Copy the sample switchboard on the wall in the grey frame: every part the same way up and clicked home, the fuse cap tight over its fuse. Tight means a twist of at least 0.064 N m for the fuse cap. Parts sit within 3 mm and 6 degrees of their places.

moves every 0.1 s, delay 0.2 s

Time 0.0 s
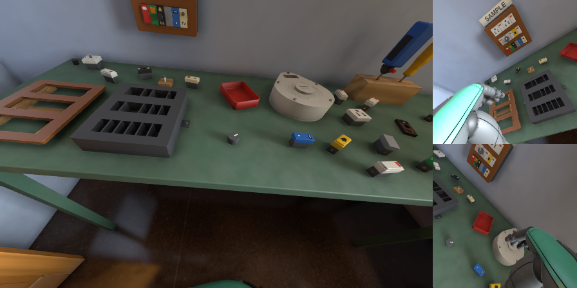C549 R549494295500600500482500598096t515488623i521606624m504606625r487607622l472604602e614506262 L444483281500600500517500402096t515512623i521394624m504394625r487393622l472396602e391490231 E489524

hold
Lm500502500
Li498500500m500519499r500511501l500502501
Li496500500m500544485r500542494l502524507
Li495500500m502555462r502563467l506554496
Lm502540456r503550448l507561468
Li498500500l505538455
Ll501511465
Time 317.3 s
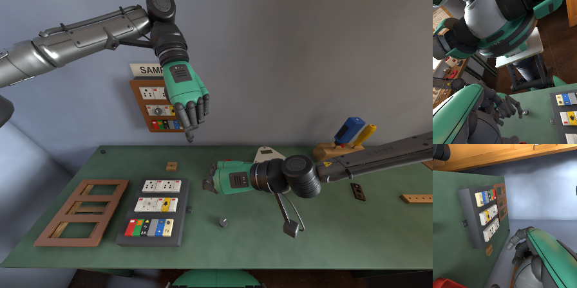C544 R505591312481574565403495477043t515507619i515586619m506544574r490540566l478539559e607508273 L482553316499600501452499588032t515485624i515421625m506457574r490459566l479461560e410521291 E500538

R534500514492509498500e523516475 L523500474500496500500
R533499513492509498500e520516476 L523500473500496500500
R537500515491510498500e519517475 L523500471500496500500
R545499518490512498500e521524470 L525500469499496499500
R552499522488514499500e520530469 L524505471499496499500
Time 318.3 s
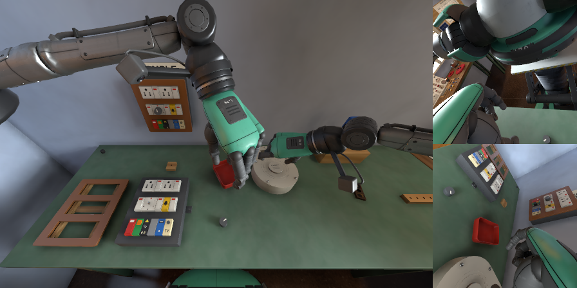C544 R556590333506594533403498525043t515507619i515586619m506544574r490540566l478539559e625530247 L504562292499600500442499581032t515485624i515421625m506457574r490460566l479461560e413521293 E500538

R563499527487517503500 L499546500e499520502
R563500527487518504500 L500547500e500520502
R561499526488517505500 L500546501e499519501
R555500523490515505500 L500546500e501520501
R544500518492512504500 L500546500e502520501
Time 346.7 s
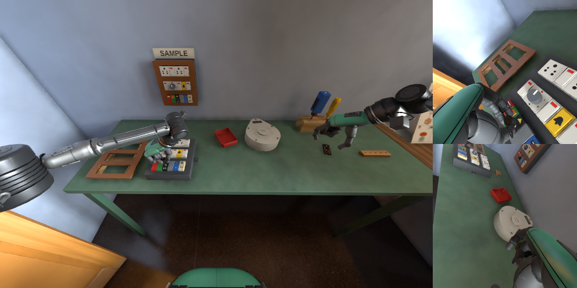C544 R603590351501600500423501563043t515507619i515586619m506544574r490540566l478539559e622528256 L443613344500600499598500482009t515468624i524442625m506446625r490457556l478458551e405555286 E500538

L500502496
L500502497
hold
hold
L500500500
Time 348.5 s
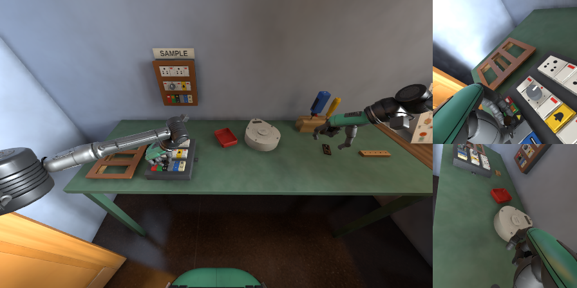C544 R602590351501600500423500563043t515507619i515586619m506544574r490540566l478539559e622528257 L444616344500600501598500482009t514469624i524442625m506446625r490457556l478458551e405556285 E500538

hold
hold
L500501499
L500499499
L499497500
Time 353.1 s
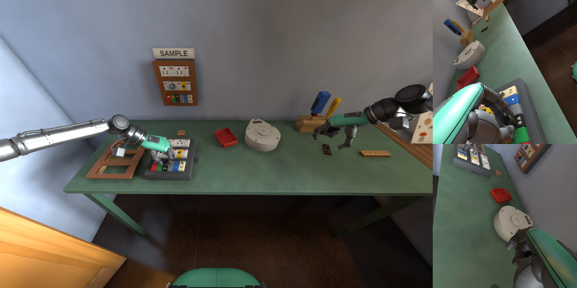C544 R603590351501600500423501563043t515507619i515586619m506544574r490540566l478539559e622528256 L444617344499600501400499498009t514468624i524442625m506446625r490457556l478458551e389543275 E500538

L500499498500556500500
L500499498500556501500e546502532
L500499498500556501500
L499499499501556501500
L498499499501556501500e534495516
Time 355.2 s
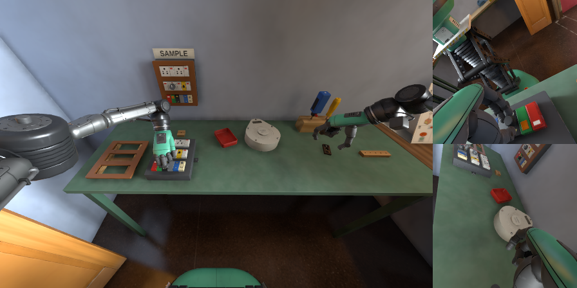C544 R602591351501600500423501563043t515507619i515586619m506544574r490540566l478539559e622528256 L444617344499600500464499593016t515472624i524439626m506443626r490457556l478458551e414546293 E500538

L500499500500444499500t500498500r500503505l501501506
L500500500500444499500r500503504l500501504e455495466
L500499500500444499500r500502504
L500499500500443499500r500500502l500500502
L500500500500445500500r500500502e470486467
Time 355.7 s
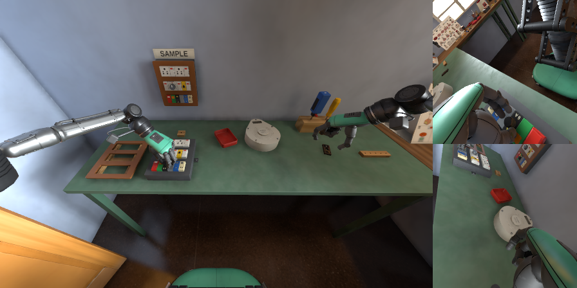C544 R603591351501600500423501563043t515507619i515586619m506544574r490540566l478539559e622528257 L444617344499600500402499520023t515472624i524434626m506434625r490460563l478461558e392544278 E500538

L500499500501453500500l501500501
L500499499501462499500r500499501e487483484
L500500499501466500500
L500500500500468500500
L500500499500469500500
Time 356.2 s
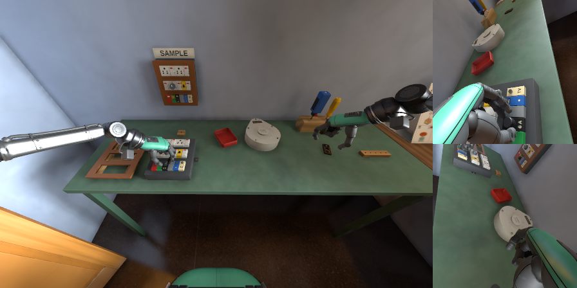C544 R603590351501600500423501563043t515507619i515586619m506544574r490540566l478539559e622528256 L444617344499600500420499440023t515472625i524434626m506434625r490460566l479461560e382536267 E500538

L500500499500469500500
L500500500500469500500
L500500500500464500500e503504504
L500499501501457500500
L500499501501452501500
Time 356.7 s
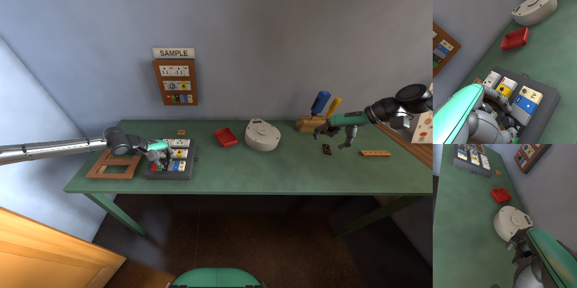C544 R603590351501600500423501563043t515507619i515586619m506544574r490540566l478539559e622527256 L444617344500600499465499406023t515472625i524434626m506434625r490460566l479461560e382535266 E500538

L500500500500448501500e520507527
L500500500500445501500
L500499500500444501500
L500500499499444501500e537510534
L500500499499444501500
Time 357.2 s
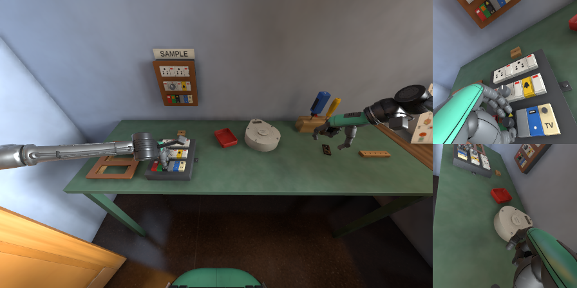C544 R603591351501600500423501563043t515507619i515586619m506544574r490540566l478539559e622528256 L444617344501600501552500415023t515472625i524434626m506434625r490460566l479461560e392540279 E500538

L500499499499452501500
L501500498498466501500
L501500499499481500500e514503509
L500500499499492500500
hold
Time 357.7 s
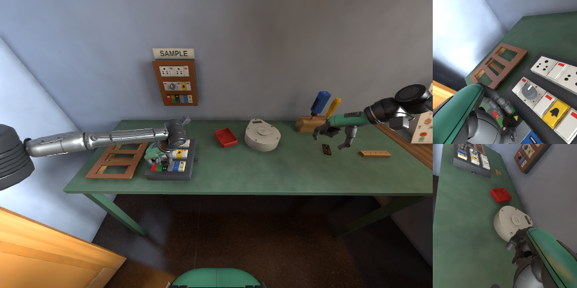C544 R602591351501600500423501563043t515507619i515586619m506544574r490540566l478539559e622528256 L444617344500600500598500479023t515472625i524434626m506434625r490460566l479461560e405545289 E500538

hold
hold
Lt500495500i500506500m500505500
hold
Lt500495500i500506500m500505500
Li500506500m500505500
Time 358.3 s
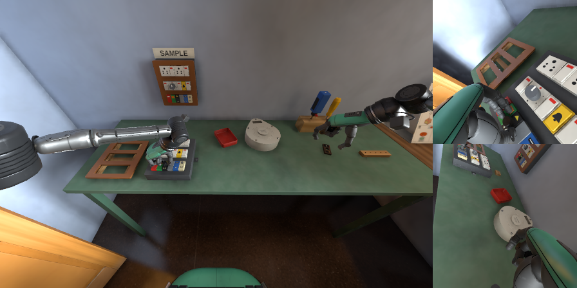C544 R603590351501600500423501563043t515507619i515586619m506544574r490540566l478539559e622528256 L444616344500600500598500482018t515470625i524437626m506437626r490460566l479461560e406544289 E500538

Lt500500499i500506500m500505500
Lm500501500
Lt500493498i499503498m500502498
Lt501486497i498504498m500504498r500500497l500500497
Lm500504498
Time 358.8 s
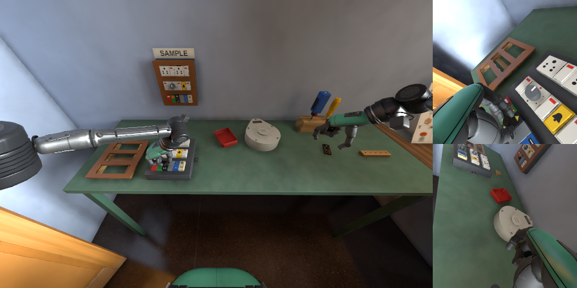C544 R603590351501600500423501563043t515507619i515586619m506544574r490540566l478539559e622528256 L444616344500600500598500482012t515469624i524443626m506441626r490460566l479461560e406544289 E500538

Lt501489497r500500497
L500500500500504500500i499506498m500505498r500500497l501500498
L500500500500511500500l501499498
L499500500501525500500r500500497l501499498
L499500501501541500500r500500497l500500498e474489483
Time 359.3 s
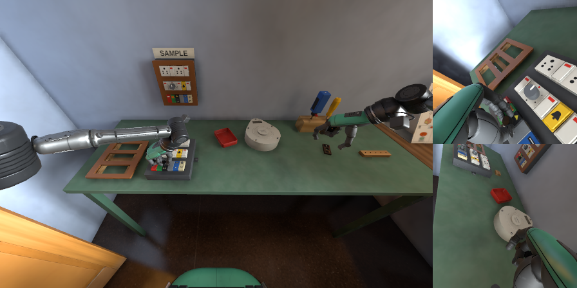C544 R603590351501600500423501563043t515507619i515586619m506544574r490540566l478539559e622528256 L444616344500600500596500471010t515467624i524442626m506441626r490460561l479460555e405544288 E500538

L500500501500551500500
L500500501500555500500t501487496m500505497r500499497l500500498
L500500501500556499500t502485496i499506498m500506497l500499498e466489467
L500500500500556499500t502485495
L501499500501554499500r499499499l500499499
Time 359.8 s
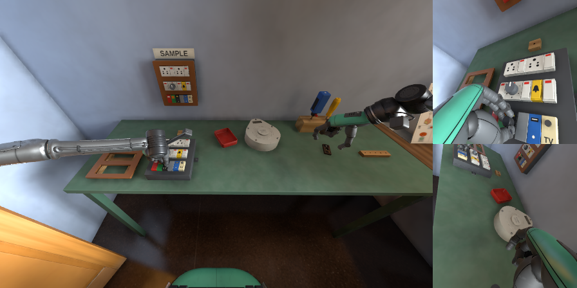C544 R603590351501600500423500563043t515507619i515586619m506544574r490540566l478539559e622528257 L444617344499600499543500410010t515467624i524443626m506442625r491459557l479460552e390539276 E500538

L501500500501550499500t501485495l500499499e483491477
L501500500500546499500r499498499
L500499501500539499500e496487494
L500499501500533499500
L500499501500530499500
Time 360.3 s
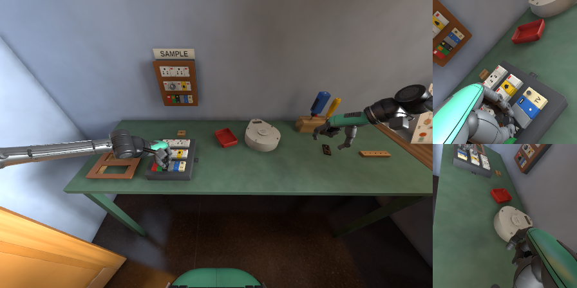C544 R603591351501600500423501563043t515507619i515586619m506544574r490540566l478539559e622528257 L444617344499600499459499409009t516467624i525443626m506442625r490457556l478458551e382534266 E500538

L501499501501529499500
L501499501501530499500
L501499500500532500500
L501499500500533500500
L502499500500540499500t500486496i498507497
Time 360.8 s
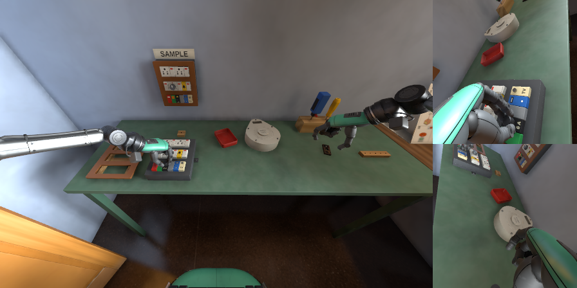C544 R603591351501600500423501563043t515507619i515586619m506544574r490540566l478539559e622528257 L444617344499600500418499443009t516467624i525443626m506442625r490457556l478458551e383535268 E500538

L502499500500550499500
L502499500500556499500
L502499500499557499500e538510536
L502498499499556500500
L502498499500556500500
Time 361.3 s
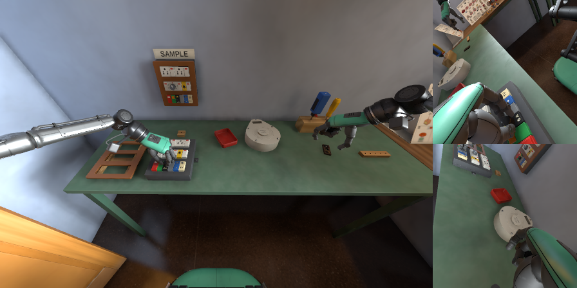C544 R603590351501600500423501563043t515507619i515586619m506544574r490540566l478539559e623528257 L444617344500600501403500526009t516467624i524443625m506442625r490457556l478458551e395543281 E500538

L502499499500557500500e549502530
L501499499499557501500
L501499499500556502500
L501499499500555502500e533496514
L501499499499544501500
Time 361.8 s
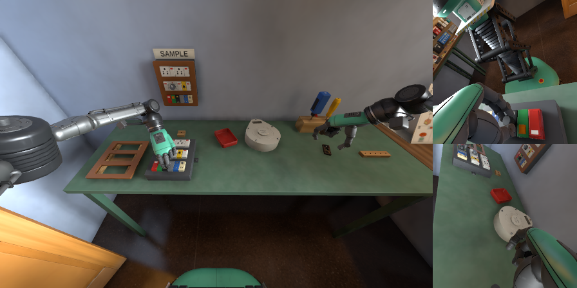C544 R603591351501600500423501563043t515507619i515586619m506544574r490540566l478539559e622528256 L444617344501600501470499595009t517466624i525442625m506442625r490457556l478458551e417544295 E500538

L500499499499530501500t498486495
L500499499499516501500
hold
hold
L501498499500500501500t499488496i498506498m499505498
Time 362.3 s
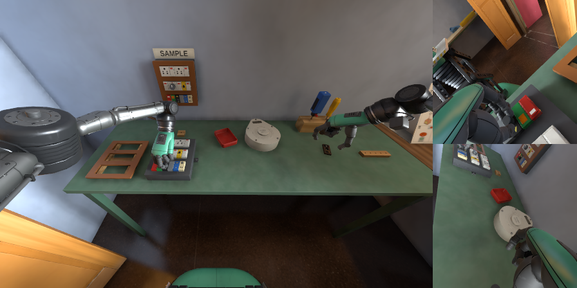C544 R603590351501600500423501563043t515507619i515586619m506544574r490540566l478539559e622528256 L444617344501600500517500598009t516466624i524442625m506442625r490457556l478458551e423543297 E500538

L501497499500499501500t500495499i499503499m500502499
L501497499500493500500t500501500i500499500m500499500
L501498499500483500500t500501500
L501498499500467500500t500501500i500498500m500498500e488502496
L500499499500453500500t500502500i500498500m500497500
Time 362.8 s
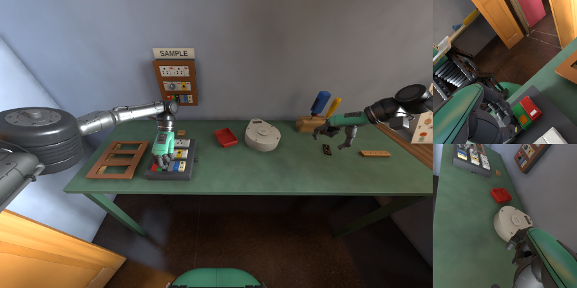C544 R603590351501600500423501563043t515507619i515586619m506544574r490540566l478539559e622528256 L444617344500600500506500600013t515469625i525441626m506440625r490457556l478458551e422543297 E500538

L499500500500446500500t500504500i500495500m500495500
L499500500500444500500t500504500i500494500m500495500r500501502l500500503e459500481
L500500500500444500500i499496500m500497500r500502506l501502505
L500499499500444499500t500500499r500501504l500501503
L499500499500444499500t500499500r501503504l501502505e454494466
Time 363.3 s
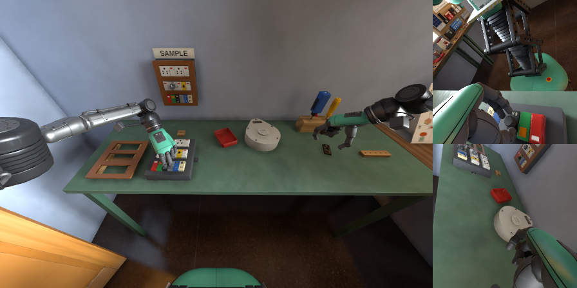C544 R603590351501600500423501563043t515507619i515586619m506544574r490540566l478539559e622528256 L445617344499600500424499565024t515473625i524434626m506435625r490458558l478459554e406544289 E500538

L499499500500444499500r501502504
L499500500500444499500
L499500499500445500500r500500502l500500502e470486467
L499500499501454500500r499499501e481481478
L500500500501463500500r499499501
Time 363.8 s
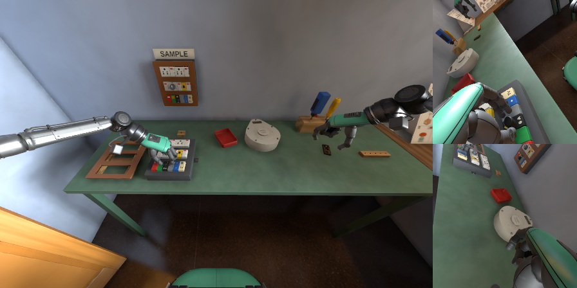C544 R603591351501600500423501563043t515507619i515586619m506544574r490540566l478539559e622528257 L444617344499600499405498470023t515472625i524434626m506435625r491461564l479461559e386539272 E500538

L500500500501468500500r500499501
L500500499500469500500r500500501
L500500499500470500500r500500501e496495494
L500500500500470500500
L499500500500470500500
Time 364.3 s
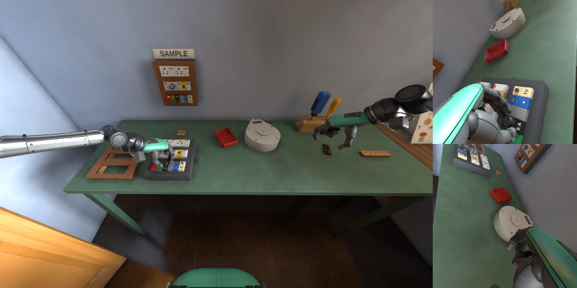C544 R603591351501600500423501563043t515507619i515586619m506544574r490540566l478539559e622528256 L444617344499600500438499421023t515472625i524434626m506435625r490460566l478461560e382532267 E500538

L500499500500466500500
L500500500501460500500
L500500501501454500500
L499499501500449501500e519507525
L500500500500445501500
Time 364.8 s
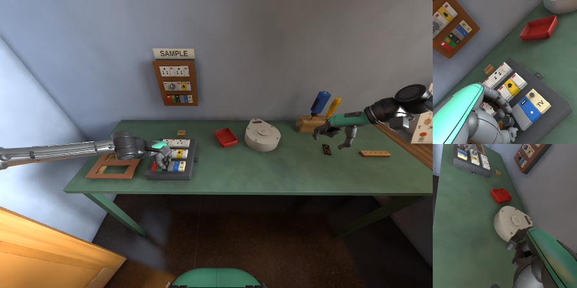C544 R603590351501600500423501563043t515507619i515586619m506544574r490540566l478539559e622528257 L444617344500600500500500400023t515472625i524434626m506435625r490460566l478461560e384536269 E500538

L500500500500444501500e532506535
L500501499499444501500
L500499499499444501500
L501500498499449501500e535511526
L501500498499462501500
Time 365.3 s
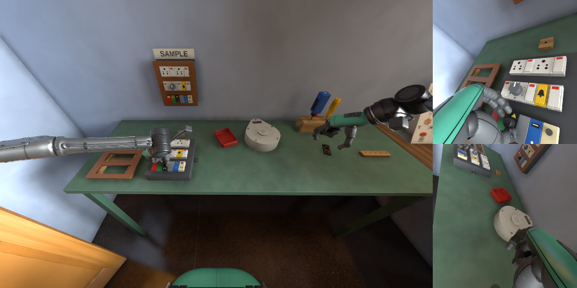C544 R603591351501600500423501563043t515507619i515586619m506544574r490540566l478539559e622528256 L444617344501600501584500446023t515472625i524434626m506435625r490460566l478461560e399541284 E500538

L501500499499476501500
L500500499498489500500
L500500499499497500500
hold
hold
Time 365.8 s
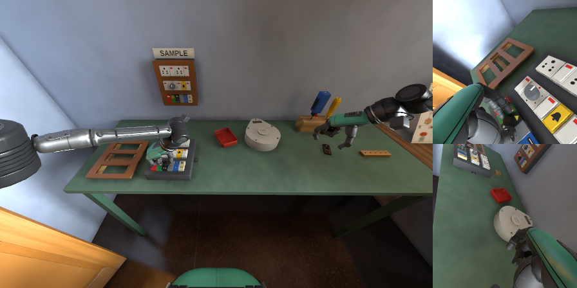C544 R603590351501600500423501563043t515507619i515586619m506544574r490540566l478539559e622528256 L444616344500600500598500482023t515472625i524434626m506435625r490460566l478461560e406543289 E500538

Lt500495500i500505500m500504500
Lt500494500i500506500m500505500
Lt500494500i500506500m500505500
Lt500499500i500506500m500505500
Li500506499m500505500
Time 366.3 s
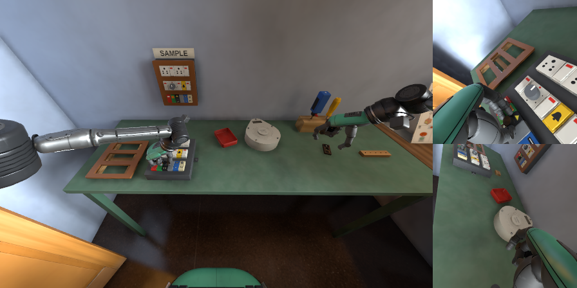C544 R603590351501600500423501563043t515507619i515586619m506544574r490540566l478539559e622528256 L444617344500600500598500482014t515468625i524439626m506439625r490460566l478461560e406543289 E500538

Li500501499m500505500
Lt500492498i499503499m500501499
Lt501486496i499505498m500502498r500500497l501500498
L500500500500502500500t501486496i499506498m500503498
L500500500500509500500m500504498r500500497l501500497
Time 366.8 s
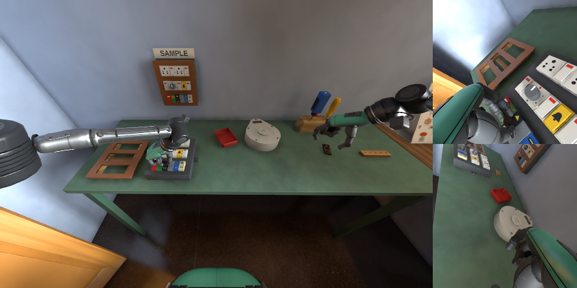C544 R603590351501600500423501563043t515507619i515586619m506544574r490540566l478539559e622528256 L444617344500600500598500482011t515468625i524441626m506441625r490460565l479461559e406543289 E500538

L499499500500520500500t501489497r500500497l501500497
L499500501500535500500r500500497e478489486
L499500501500548499500r500500497l500500498
L500499501500554499500t501487496i499506498m499505498r500500497l500500498
L500500501500556499500t502486496i498507498l500500498e465489468
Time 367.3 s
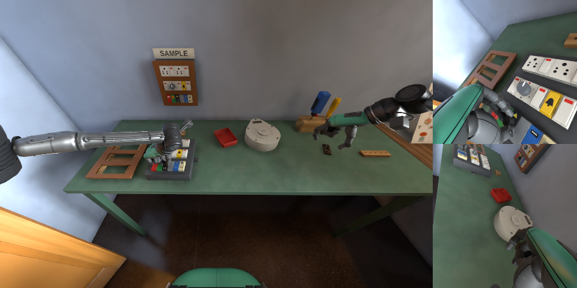C544 R602590351500600500423500563043t515507619i515586619m506544574r490540566l478539559e622528257 L444617344500600499579500439010t515467625i524442625m507442625r490460561l479461555e398540284 E500538

L500500501501556499500t502484495m500506497r500499498l500499498
L501500500501555499500r500499498l500499498
L501500500500554499500e480492474
L501500500500551499500i499508497r500499499l500499499e489485485
L500500500501542499500l500499499
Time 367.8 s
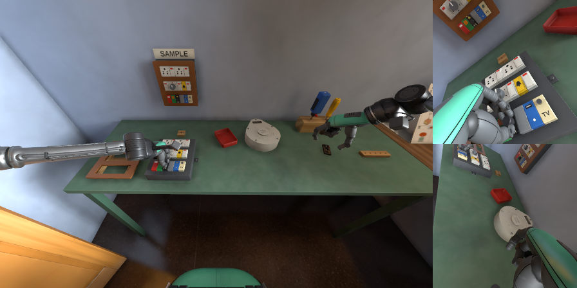C544 R603590351501600500423501563043t515507619i515586619m506544574r490540566l478539559e622528257 L444617344499600499492499400010t515467624i524442626m507442625r490460557l479460552e384536269 E500538

L500499500501534499500
L500499500500530499500r499499499
L501499501500530499500
L501499501500531499500e502516503
L502499500500532499500e501525501
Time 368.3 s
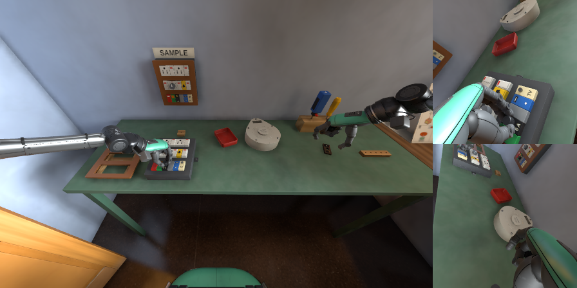C544 R603590351501600500423501563043t515507619i515586619m506544574r490540566l478539559e622528256 L444617344499600499433499425009t515467624i524442625m507442625r490458556l478459551e383531267 E500538

L502499500500532499500e504526504
L502499500500539499500
L502499499500549499500
L502499499501555499500
L502499499500557499500
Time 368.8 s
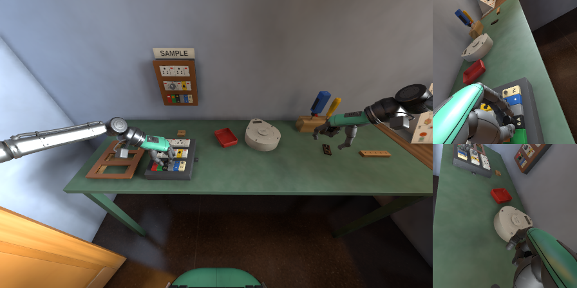C544 R603590351501600500423501563043t515507619i515586619m506544574r490540566l478539559e623528256 L444617344499600500401499483009t516467625i524443625m507442625r490458556l478459551e387543273 E500538

L502499499500557499500e543505537
L502499499500556500500
L501499498500556501500e548498532
L501499498500557501500
L501499499500557501500
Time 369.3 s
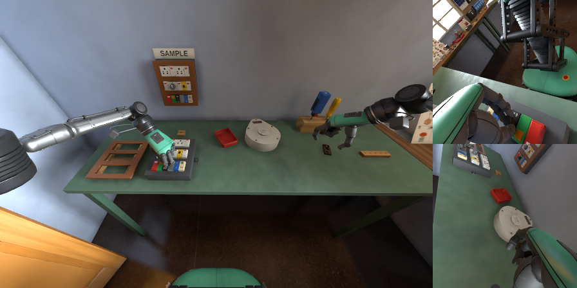C544 R603590351501600500423501563043t515507619i515586619m506544574r490540566l478539559e622528256 L444617344501600501433500574009t516467625i524443625m507442625r490458556l478459551e408546290 E500538

L500499499500555501500e535494515
L500499499500545502500
L500499499500532502500
L500499499499517502500
L499499499499507501500
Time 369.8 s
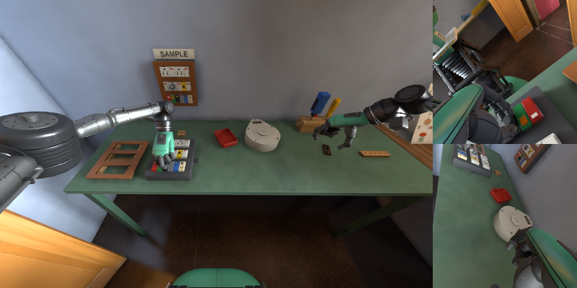C544 R603591351501600500423501563043t515507619i515586619m506544574r490540566l478539559e622528257 L444618344501600500512499599009t517467625i525442625m507442625r490458556l478459551e422544297 E500538

hold
hold
L500498499t499486496i498507498m499505498r500499500
L500498499500499501500t500494498i499503499m500502499
L500498499500492501500t501500500i500499500m501500500r500501500
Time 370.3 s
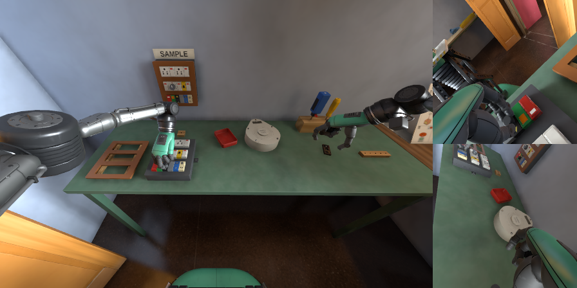C544 R603591351501600500423501563043t515507619i515586619m506544574r490540566l478539559e622528256 L444617344501600499517500598010t516467625i524442625m506442625r490458556l478459551e423544297 E500538

L500498499500483500500t500501500m500499500r500501500
L500498500500467500500t500501500i500498500m500498500
L500499500500453500500t500501500i500498500m500497500e477503492
L500500500500446500500t500503500i500496500m500496500
L500499500500444500500t500504499i500494500m500495500r500501504l500500503
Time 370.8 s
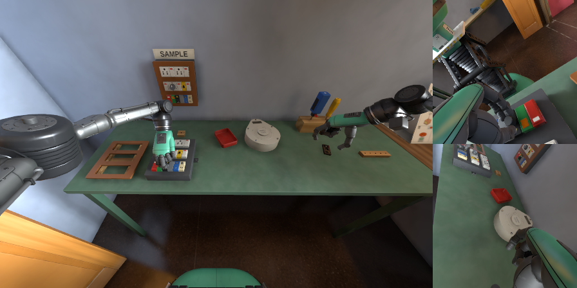C544 R602591351500600500423500563043t515507619i515586619m506544574r490540566l478539559e622528256 L444617344500600500474500596015t516470625i525440626m507440625r490459556l478459551e418545295 E500538

L499499500500444500500t499503499l500501503e454498474
L499499500500444500500t499501500i499498500r500501507l501502506
L500499500500444499500t499499500
L500500499500444499500r500500504l500500503e457493463
L500500500500444500500m500499500r500500502l500500502
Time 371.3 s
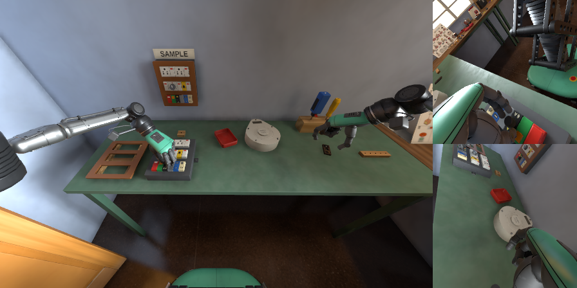C544 R603591351501600500423501563043t515507619i515586619m506544574r490540566l478539559e622528257 L444617344499600500404499530023t515473625i524434626m507435625r490460563l479461557e396545282 E500538

L500500500500445500500r500500502e470485467
L500499500501453500500
L500499499501461500500l501500501e487483483
L500500500501466500500
L500500500501468500500e497484496
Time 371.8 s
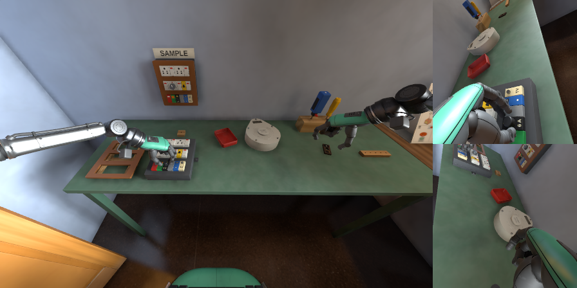C544 R603590351501600500423501563043t515507619i515586619m506544574r490540566l478539559e622528256 L444617344499600499417498444023t515472624i524434626m507434625r490460566l479461559e383538268 E500538

L499501499500469500500
L500500500500469500500
L500500500500469500500
L500500500501464500500
L499499500501457500500
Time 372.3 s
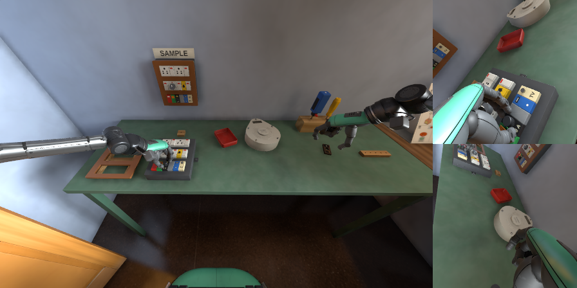C544 R603590351501600500423501563043t515507619i515586619m506544574r490540566l478539559e622528256 L444617344500600499459499409023t515472624i524434626m507434625r490460566l479461559e382534266 E500538

L500499501501452501500e513505519
L500500501500448501500
L500500501500445501500
L500500499500443501500e533509534
L500500499499444501500
